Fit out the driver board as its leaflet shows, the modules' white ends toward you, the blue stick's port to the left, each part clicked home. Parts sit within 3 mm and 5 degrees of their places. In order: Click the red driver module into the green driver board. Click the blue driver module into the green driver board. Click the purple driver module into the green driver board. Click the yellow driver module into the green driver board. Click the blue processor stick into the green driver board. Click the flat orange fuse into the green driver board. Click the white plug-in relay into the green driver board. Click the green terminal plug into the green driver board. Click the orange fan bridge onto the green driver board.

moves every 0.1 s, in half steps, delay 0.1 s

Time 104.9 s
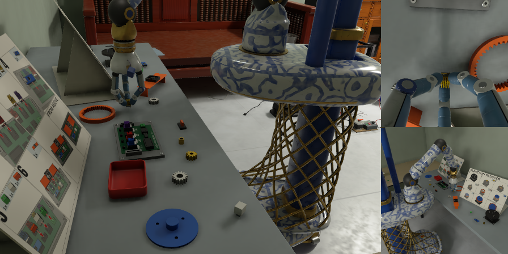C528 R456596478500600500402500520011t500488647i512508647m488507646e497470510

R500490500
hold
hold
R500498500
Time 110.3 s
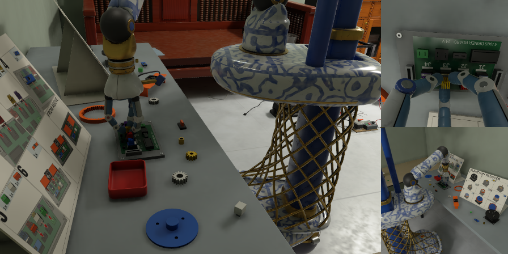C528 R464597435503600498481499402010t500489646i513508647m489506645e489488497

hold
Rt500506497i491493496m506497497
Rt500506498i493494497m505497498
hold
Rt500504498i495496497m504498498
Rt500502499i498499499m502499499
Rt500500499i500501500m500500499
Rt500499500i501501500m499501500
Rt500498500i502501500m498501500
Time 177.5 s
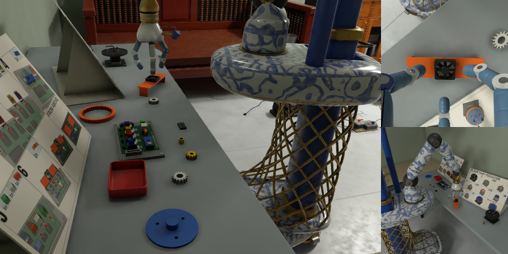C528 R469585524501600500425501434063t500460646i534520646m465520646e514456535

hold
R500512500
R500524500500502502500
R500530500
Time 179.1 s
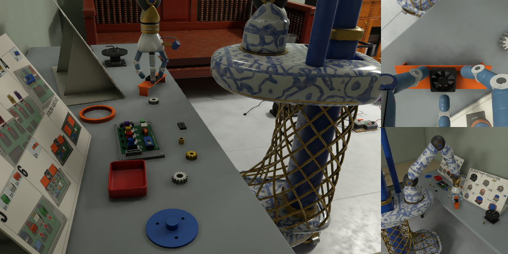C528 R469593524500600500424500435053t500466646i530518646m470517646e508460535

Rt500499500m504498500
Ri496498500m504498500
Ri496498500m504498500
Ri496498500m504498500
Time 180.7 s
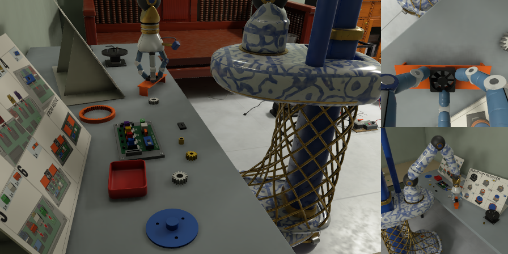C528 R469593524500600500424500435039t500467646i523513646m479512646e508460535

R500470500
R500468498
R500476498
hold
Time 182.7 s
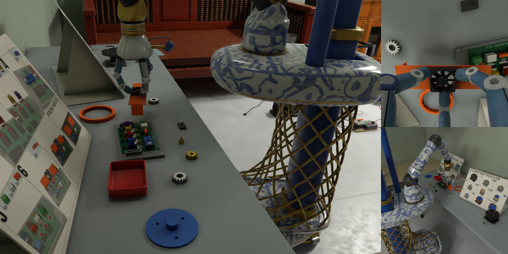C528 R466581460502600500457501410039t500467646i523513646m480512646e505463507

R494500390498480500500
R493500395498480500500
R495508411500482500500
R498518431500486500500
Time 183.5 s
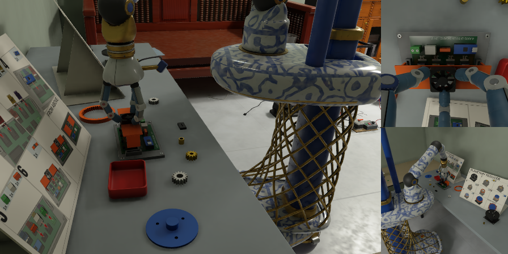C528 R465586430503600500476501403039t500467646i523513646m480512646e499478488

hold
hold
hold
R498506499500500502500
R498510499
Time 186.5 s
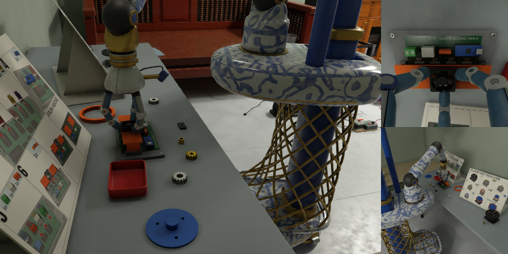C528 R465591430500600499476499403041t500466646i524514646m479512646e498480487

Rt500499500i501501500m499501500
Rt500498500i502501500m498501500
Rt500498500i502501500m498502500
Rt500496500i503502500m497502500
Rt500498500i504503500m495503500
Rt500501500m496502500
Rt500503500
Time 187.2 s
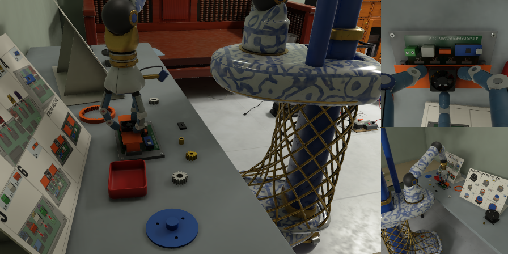C528 R465591430500600499476499403050t500462646i528516646m475514646e498480487

R500496500i501500500
R500486500i501500500
R500474500m497502500
R500466500i501501500m496502500
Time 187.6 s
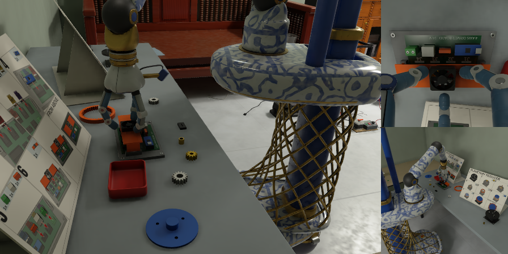C528 R465590430500600499476499403051t500465646i529517646m473516646e498480487

R498472500t500499500i501501500
R500486500m498501500
R500496500
Ri501500500
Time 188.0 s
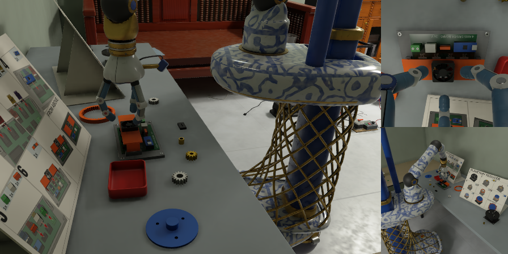C528 R465585430500600499476499403055t500464646i531518646m469518646e499477488

hold
R500490500t500494500i506503500m495503500
R500472500t500488500i510506500m490506500
R503454505493500506500t500484500i514509500m486508500
R511448512484500518500t500483500i515509500m485509500
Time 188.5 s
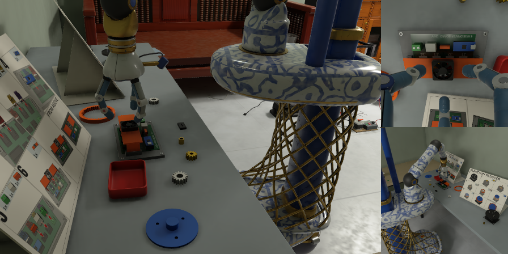C528 R465582430500600499476499403066t500458646i536520646m465520646e500476489

R519448518474500529500
R524452523467500535500i506503500m494504500
R524458525466500537500
R523462525464500539500
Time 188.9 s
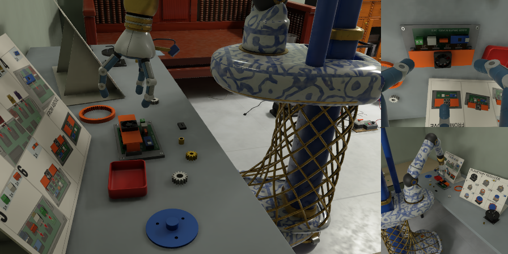C528 R467572432482597483478479405099t500442646i550529646m450529647e512460497

R524468521469500534500
R522474515475498524500
R516478508480500519500
R510478508484500518500
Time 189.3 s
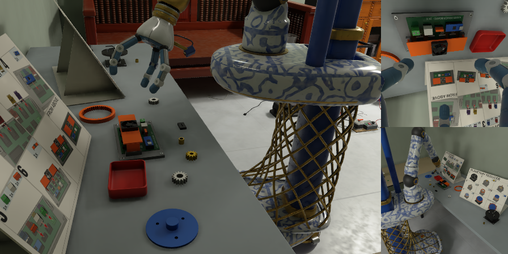C528 R472565436460584462486454412101t500441646i550529646m450529647e534449494

R506478509484500518500
R505482511486502518500
R502488508491502513500
hold
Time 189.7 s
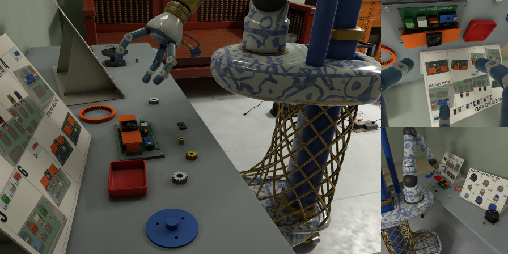C528 R474560438451573452492442419101t500441646i550529646m450529647e547448487

hold
R500500500
hold
hold
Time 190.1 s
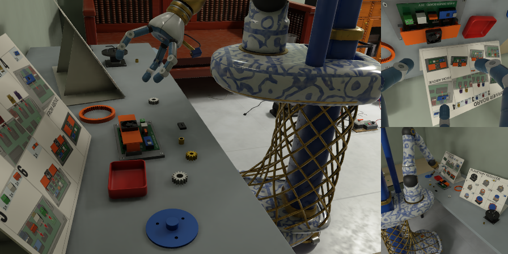C528 R474560438449571451494441420101t500441646i550529646m450529647e548448487

hold
hold
hold
hold
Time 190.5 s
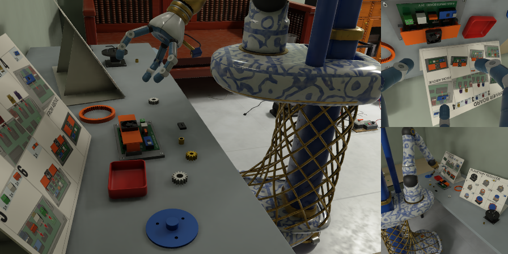C528 R474560438449571452494441420101t500441646i550529646m450529647e548448487

hold
hold
hold
hold
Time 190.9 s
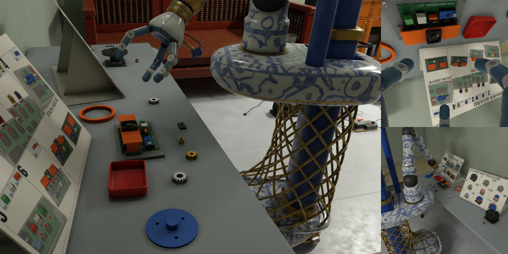C528 R474560438449571452494441420101t500441646i550529646m450529647e548448487

done
